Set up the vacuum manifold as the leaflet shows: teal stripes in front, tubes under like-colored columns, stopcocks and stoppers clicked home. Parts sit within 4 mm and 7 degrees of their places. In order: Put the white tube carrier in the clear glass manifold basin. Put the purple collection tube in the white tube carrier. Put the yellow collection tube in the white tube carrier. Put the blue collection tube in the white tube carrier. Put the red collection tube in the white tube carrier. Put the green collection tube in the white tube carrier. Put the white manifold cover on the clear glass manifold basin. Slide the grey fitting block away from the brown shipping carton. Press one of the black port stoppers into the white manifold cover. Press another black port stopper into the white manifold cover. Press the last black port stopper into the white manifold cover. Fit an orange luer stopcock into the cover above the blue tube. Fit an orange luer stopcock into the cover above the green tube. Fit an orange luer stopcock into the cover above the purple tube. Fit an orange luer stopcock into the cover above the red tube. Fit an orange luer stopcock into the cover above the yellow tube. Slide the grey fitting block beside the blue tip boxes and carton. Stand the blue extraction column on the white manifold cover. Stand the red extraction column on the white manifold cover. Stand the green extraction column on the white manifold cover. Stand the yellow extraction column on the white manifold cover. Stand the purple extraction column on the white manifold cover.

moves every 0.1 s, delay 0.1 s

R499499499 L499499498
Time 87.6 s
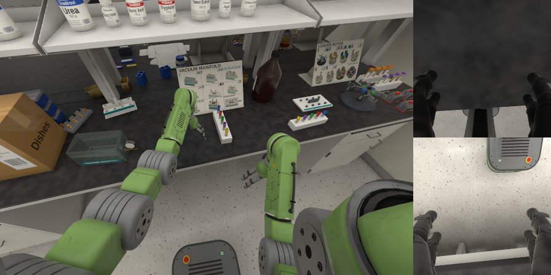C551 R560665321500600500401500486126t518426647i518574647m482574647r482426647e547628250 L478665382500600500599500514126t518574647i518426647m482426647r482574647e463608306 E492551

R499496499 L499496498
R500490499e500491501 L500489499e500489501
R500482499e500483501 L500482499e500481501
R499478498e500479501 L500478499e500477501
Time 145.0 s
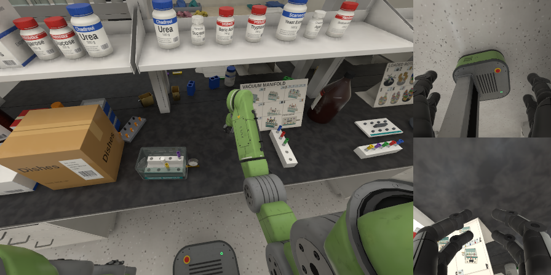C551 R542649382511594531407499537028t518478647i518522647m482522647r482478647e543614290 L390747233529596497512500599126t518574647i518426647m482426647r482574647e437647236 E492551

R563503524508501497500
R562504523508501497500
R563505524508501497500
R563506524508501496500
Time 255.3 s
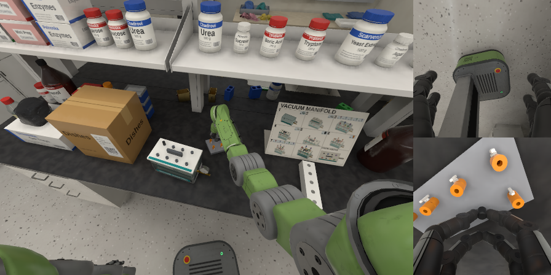C551 R519685401505597525402500521009t519488646i518513646m482506646r482495645e533618310 L390748232529596497512500599126t518574647i518426647m482426647r482574647e437647236 E492551

R501486499
R501489499
hold
hold
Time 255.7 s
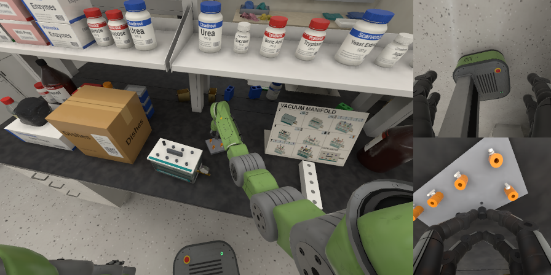C551 R519681401505597525402500521009t519488646i518513646m482506646r482495645e533617310 L390748233529596497512500599126t518574647i518426647m482426647r482574647e437647236 E492551

hold
R493487493
R483474486500499500500
R472464478e490499486 Le500501500
R465462470500499501500e487497483 Le500502500
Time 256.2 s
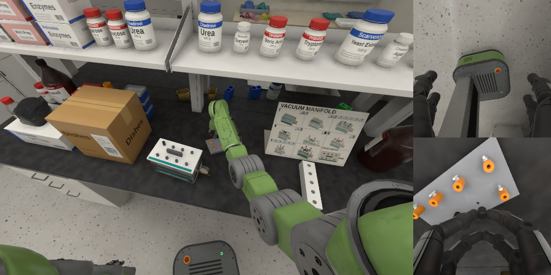C551 R512673396505596526402500520009t519488646i518513646m482506646r482495645e531618306 L390748232529596497512500599126t518574647i518426647m482426647r482574647e437647236 E492551

R460462465499499501500
R457464463499498500500
R455467463
R455470462499499500500
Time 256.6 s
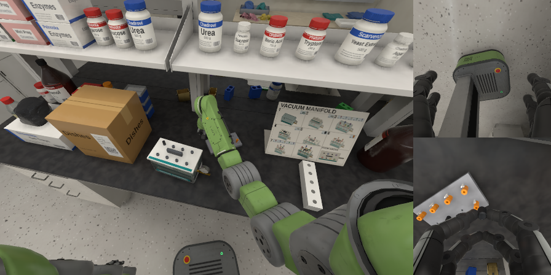C551 R497659384504596526402499518008t519488646i518513646m482506646r482495645e525617298 L390747233529596497512500599126t518574647i518426647m482426647r482574647e438647236 E492551

R454474461499499501500
R455478461499498501500
R461489465
R469498472
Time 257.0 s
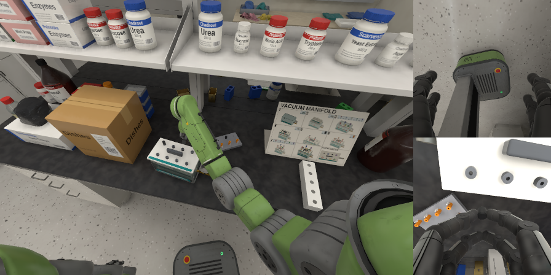C551 R478650369503597526401498516008t519488646i518513646m482506646r482495645e517615292 L390747233529596497512500599126t518574647i518426647m482426647r482574647e438647236 E492551

R483501484
R495500494
hold
hold
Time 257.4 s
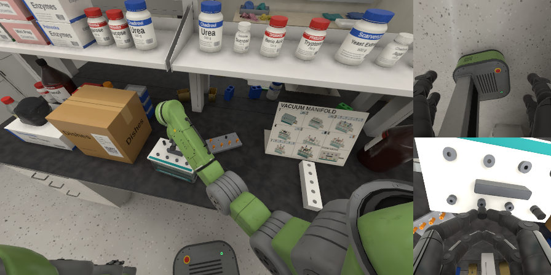C551 R472650363503597525401499516008t519488646i518513646m482506646r482495645e516616290 L390747233529596497512500599126t518574647i518426647m482426647r482574647e438648236 E492551

hold
hold
hold
hold
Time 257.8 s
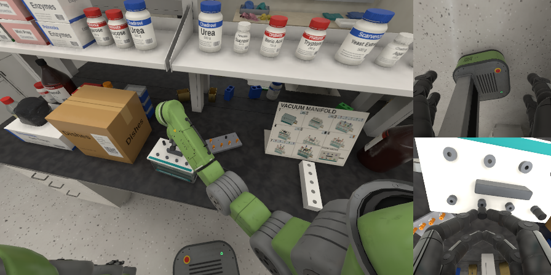C551 R472650363503597525401499516008t519488646i518513646m482506646r482495645e516616290 L390747233529596497512500599126t518574647i518426647m482426647r482574647e438647236 E492551

R501499499
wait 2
R501500499
R501502499
R501503499
R502503499
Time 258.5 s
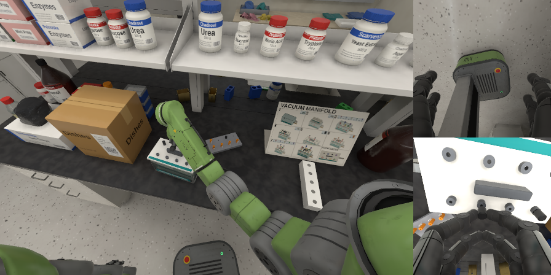C551 R472651363503597525401498516008t519488646i518513646m482506646r482495645e516616290 L390747233529596497512500599126t518574647i518426647m482426647r482574647e438647236 E492551

R502504499
R502505499
R501503499
hold
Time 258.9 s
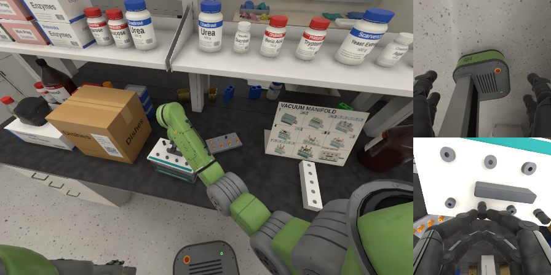C551 R472653363503597525401499516008t519488646i518513646m482506646r482495645e516617290 L390747233529596497512500599126t518574647i518426647m482426647r482574647e438647236 E492551

hold
hold
R501500499t499517492i501475487m500478487r500522487
R501502499t499523488i501467481m500470480r500529481
R502505499i501467480m500470480r500530480
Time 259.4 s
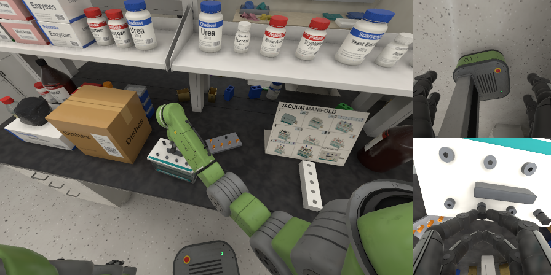C551 R472653363503597525401498516007t518489646i518512646m482505645r482495645e516617290 L390747233529596497512500599126t518574647i518426647m482426647r482574647e438647236 E492551

R502508500t500523487i501467480
R502511500
R502514500i501468481
R502515500
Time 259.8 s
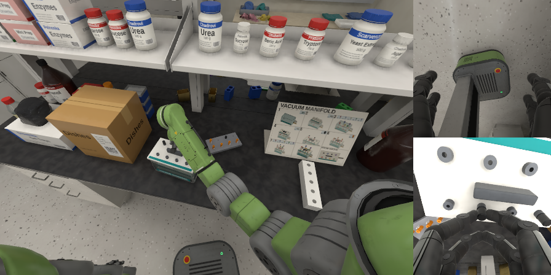C551 R471654364502597526401498516007t518489645i518512645m482505645r482495645e516618291 L390747233529596497512500599126t518574647i518426647m482426647r482574647e437648237 E492551

R502516501
R502515501500500499500
hold
hold
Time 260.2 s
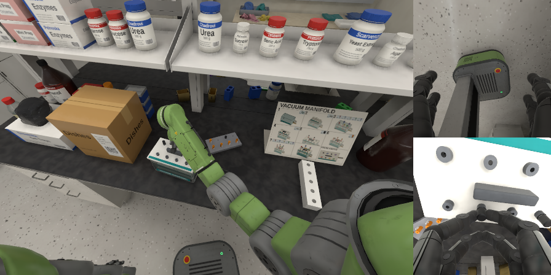C551 R471654365502597526401498516007t518489645i518511644m482505645r482495645e515618292 L389747234529596497512499599126t518574647i518426647m482426647r482574647e437648238 E492551

R502509500
R502504499
R502499499
R502496499
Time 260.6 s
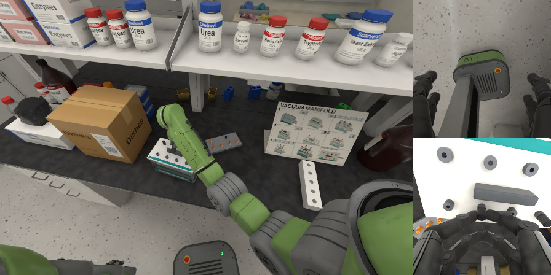C551 R472654363503597525401498516007t518488645i518512645m482505645r482495645e516617290 L390747233529596497512500599126t518574647i518426647m482426647r482574647e438647236 E492551

R502496499
R501496498
R501496498
hold
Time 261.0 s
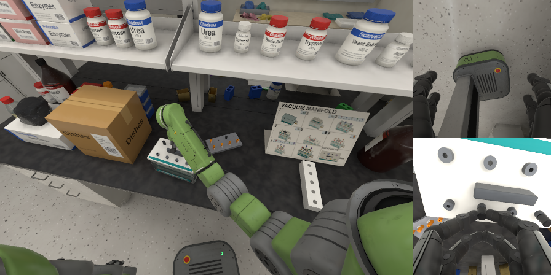C551 R472653363503597526401499516007t518489645i518512645m482505645r482495645e516617290 L390747233529596497512500599126t518574647i518426647m482426647r482574647e438647236 E492551

hold
R501500499
R501501499t500521490i500470484m500473483r500527483
R501501499t500510496i500485494m500487493r500513493
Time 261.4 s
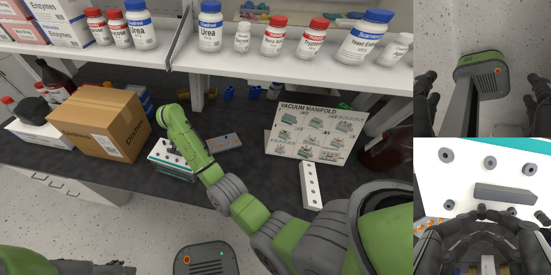C551 R472654363503597526401499516007t518488645i518512645m482505645r482495645e516617290 L390747233529596497512500599126t518574647i518426647m482426647r482574647e438647236 E492551

Rt500500499i500500501m500500501r500500501
Rt500499500i500501500m500501500r500499500
Rt500499500i500501500m500501500r500499500
Rt500499500i500502499m500501499r500499499
R502500499t500497499i500503499m500503499r500497499
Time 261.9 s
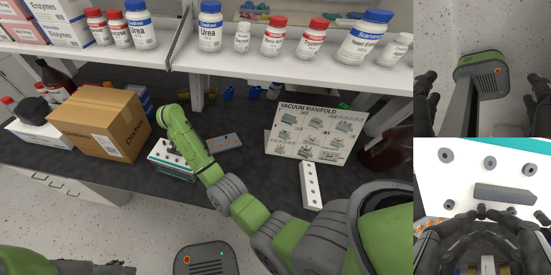C551 R472654363503597526401499516013t518486646i518514646m482508646r482493646e516617290 L390747233529596497512500599126t518574647i518426647m482426647r482574647e438647236 E492551

Rt500493500i500507500m500510500r500490500
Ri500505501m500510501r500489501
Rt500498501i500502501m500508501
Ri500500501m500504501
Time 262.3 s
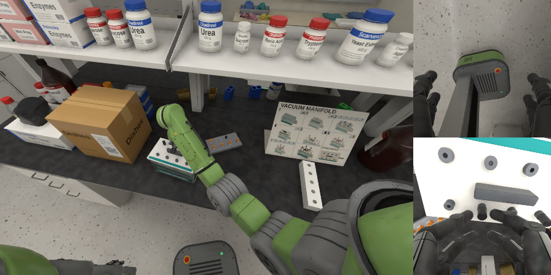C551 R472654363503597526401499516024t518480646i518519646m482517646r482482646e516618290 L390747233529596497512500599126t518574647i518426647m482426647r482574647e438647236 E492551

R501498499
R501496499m500502500
R501491499m500501500
R501487499
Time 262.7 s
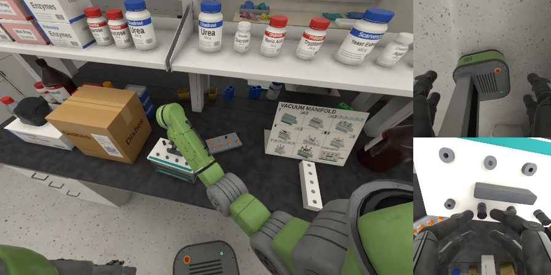C551 R472651363503597526401498516023t518481646i518519647m482519646r482481646e516617290 L390747233529596497512500599126t518574647i518426647m482426647r482574647e438647236 E492551

R501483499
R501483499
R501487499
hold
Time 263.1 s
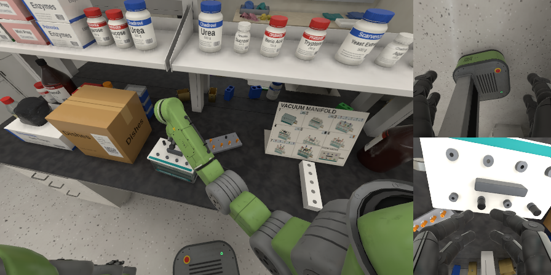C551 R472646363503597526401498516023t518481646i518519647m482519646r482481646e515614291 L390747233529596497512500599126t518574647i518426647m482426647r482574647e438647236 E492551

hold
R502500499
Rt501499500i500501500m500501500r500498500
R510502505
R521505513502500500500
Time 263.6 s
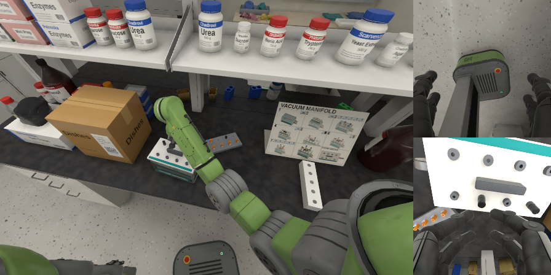C551 R472646363503597526401499516023t518480646i518519647m482519646r482481646e516614291 L390747233529596497512500599126t518574647i518426647m482426647r482574647e438647236 E492551

R534510522504501499500m500501500
R543515528506501499500
R547518531507501499500
R548521531507501498500
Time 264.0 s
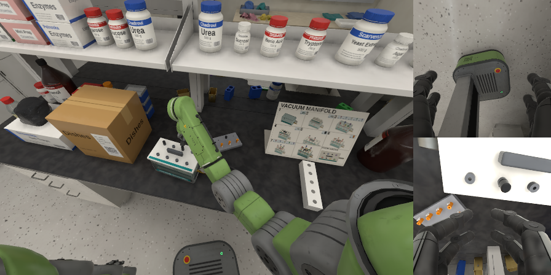C551 R489652375504595532401499517024t519480646i518520647m482521646r482480646e523619292 L390747233529596497512500599126t518574647i518426647m482426647r482574647e438647236 E492551

R548523532507502498500
R547524532507502498500
R547525532508501499500
R547525531508501499500
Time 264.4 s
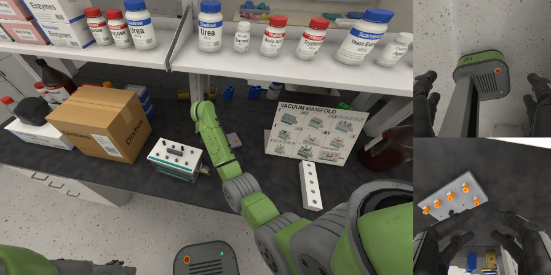C551 R508662389508591541402500519024t519480646i518520647m482521646r482480646e531624294 L390747233529596497512500599126t518574647i518426647m482426647r482574647e438647236 E492551

R546527529507501499500
R545527529507501498500
R539526525
R531523519503500499500
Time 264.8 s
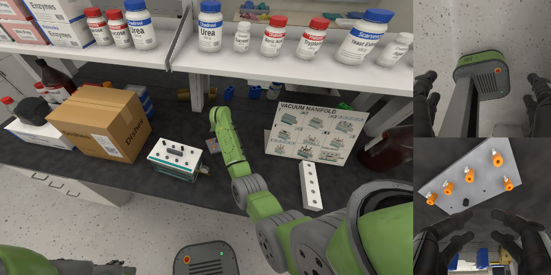C551 R524672400510588547402500520024t519480646i518520647m482521646r482480646e537627297 L390747233529596497512500599126t518574647i518426647m482426647r482574647e437647236 E492551

R520515511
R509505503502500500500
hold
R500499498
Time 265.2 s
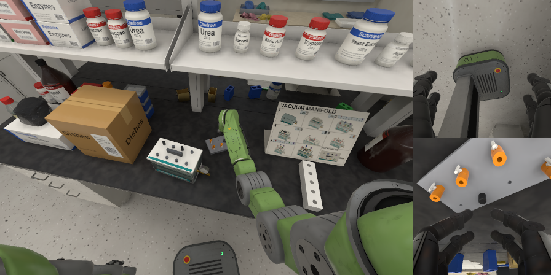C551 R531677404510587549402500520024t519480646i518520647m482521646r482480646e539628297 L390747232529596497512500599126t518574647i518426647m482426647r482574647e437647236 E492551

hold
R500506499
R499513499
R499516499
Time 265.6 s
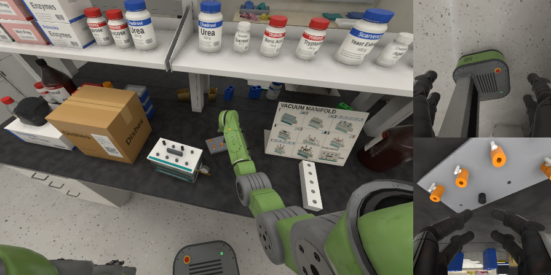C551 R531679404510587549402500520024t519480646i518520647m482521646r482480646e539628298 L390747233529596497512500599126t518574647i518426647m482426647r482574647e437647236 E492551

R500514499t500501500i500498500m500499500
R501511499t500505500i500495500m500495500r500504500
R501508499i500495500
Rt500505500i500494500m500495500r500504500
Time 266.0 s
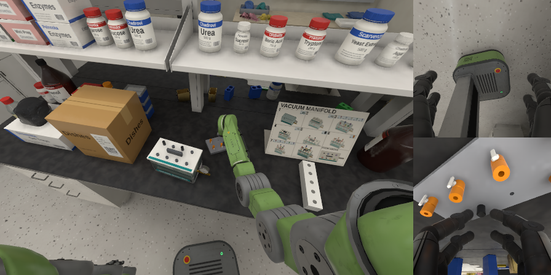C551 R530685404510587549402500520019t519483646i518517647m482518647r482481646e538629297 L390747233529596497512500599126t518574647i518426647m482426647r482574647e437647236 E492551

Rt500505500i500494500m500495500r500504500
Rt500505500i500494500m500495500r500504500
Rt499500500i500499499m500495500r500504500
Rm500495500r500504500
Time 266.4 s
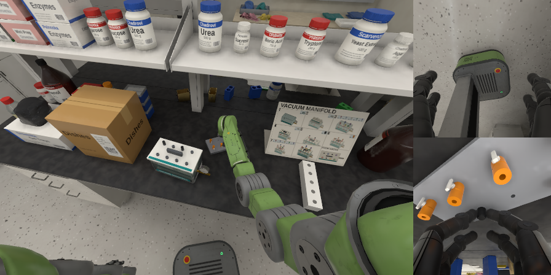C551 R530685404510587549402500520011t519487647i518513648m482512647r482486646e538629298 L390747233529596497512500599126t518574647i518426647m482426647r482574647e437647236 E492551

R501500499m500495500r500504500
Rm500495500r500504501
Rm500495500r500504500
Rr500505500
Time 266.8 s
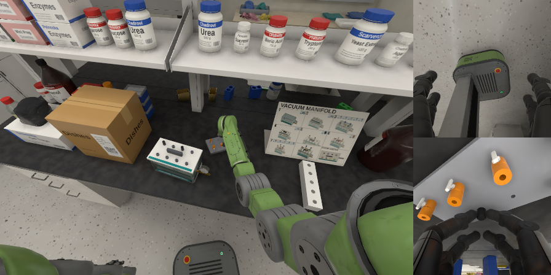C551 R530685404510587549402500520012t518485647i518514646m482506647r482491647e538629297 L390747233529596497512500599126t518574647i518426647m482426647r482574647e437647236 E492551

Rt501502499m500498499r500502499
R501497499t501506497i500492497m500493496r500508496
R501494499t500510496i500486494m500487493r500513493
R501490499t500511496i500483493m500484492r500516492
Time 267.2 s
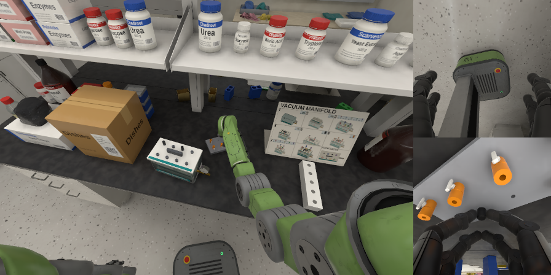C551 R530685404510586549402500520010t519487646i518513646m482505646r482493646e538629297 L390747233529596497512500599126t518574647i518426647m482426647r482574647e437647236 E492551

R500486499
R500488499
R501493499
hold
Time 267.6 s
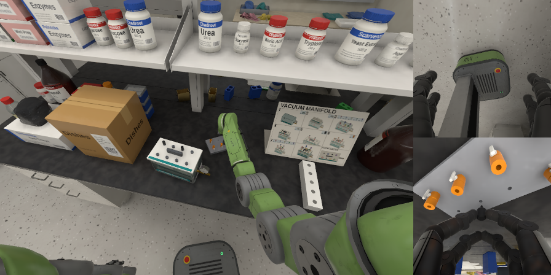C551 R530681404510587549402500520009t519487646i518512646m482504646r482493646e538628297 L390747233529596497512500599126t518574647i518426647m482426647r482574647e437647236 E492551

R501499500
hold
R494492496
R485480490
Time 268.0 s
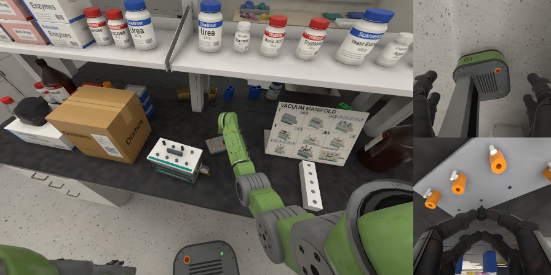C551 R530680404510587549402500520009t519487646i518512646m482504646r482493646e538628297 L390747233529596497512500599126t518574647i518426647m482426647r482574647e437647236 E492551

R474470483
R465466478
R458464475499500499500
R454465473499499499500e482490491 Le500501500
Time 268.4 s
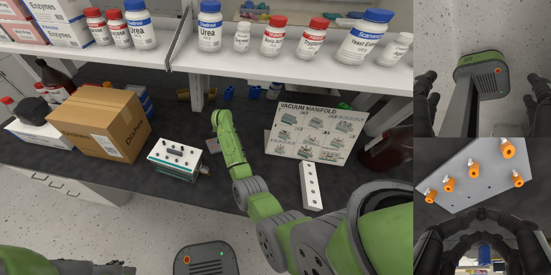C551 R516666396510586549402500520009t519487646i518512646m482504646r482493646e533628293 L390747233529596497512500599126t518574647i518426647m482426647r482574647e437647236 E492551

R454467471
R454470469
R454470468500499500500
R453472467
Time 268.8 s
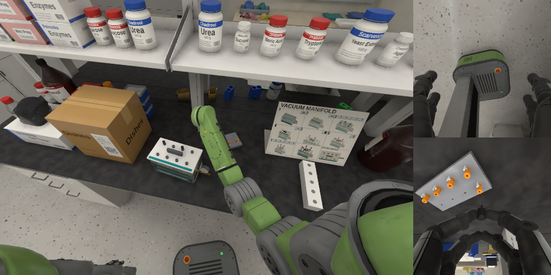C551 R499654385510586550402501519009t519487646i518512646m482504646r482493646e526624289 L390747233529596497512500599126t518574647i518426647m482426647r482574647e438647236 E492551

R453475465499499499500i501485494
R453477463i501485494
R453481461i501485494
R453485460499499500500i502485493
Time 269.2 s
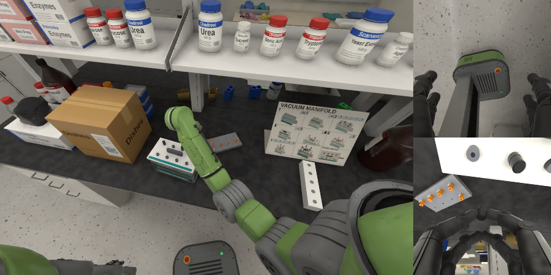C551 R479644371511586550402502518009t519487646i518512646m482504646r482493646e517620285 L390747233529596497512500599126t518574647i518426647m482426647r482574647e438647236 E492551

R454494460i502485493
R455503461i502485493
R462513467i502485494
R472519476i502485494
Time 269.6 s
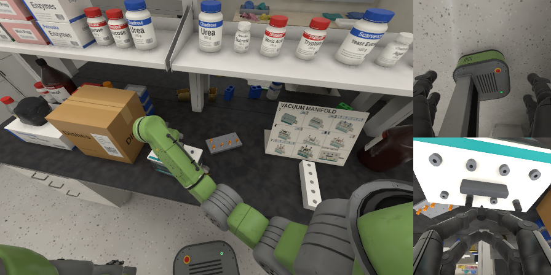C551 R460643355510586549402502517009t519487646i518512646m482504646r482493646e509619280 L390747233529596497512500599126t518574647i518426647m482426647r482574647e438647236 E492551

R485517486i502485494
R495508494500499500500i502485493
Ri502485493
Ri502485493
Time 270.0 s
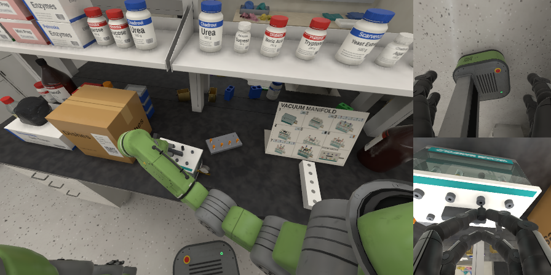C551 R454649351511586549401503517009t519487646i518512646m482504646r482493646e508620278 L390747233529596497512500599126t518574647i518426647m482426647r482574647e438648236 E492551

Ri502485493
Ri502485493
R501500499i502485494
R502501499i502485494
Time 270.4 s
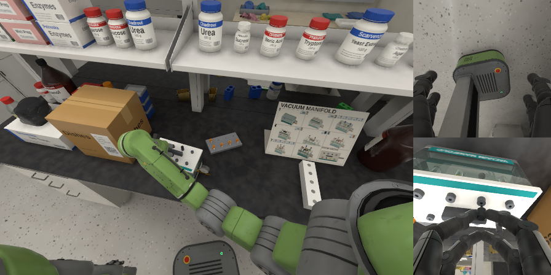C551 R454649351510587549401503516008t519487646i518512646m482504646r482493646e507620278 L390747233529596497512500599126t518574647i518426647m482426647r482574647e438648236 E492551

R502503500i502485493
R502504500i503485493
R501503499i503485493
R501504499i503485493
